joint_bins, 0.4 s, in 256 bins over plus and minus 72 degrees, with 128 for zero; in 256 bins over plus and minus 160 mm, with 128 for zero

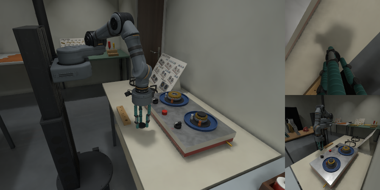R joints -17 85 63 91 -8 30 -66, 360 -332 68, 0 0 -100, -19 -98 0, 43. Torso joints 879. Base. Camera 107 -973 588, 33 83 -45, 93 -37 1

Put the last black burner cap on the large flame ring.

122 114 119 126 125 141 145 68 128 128 128 128
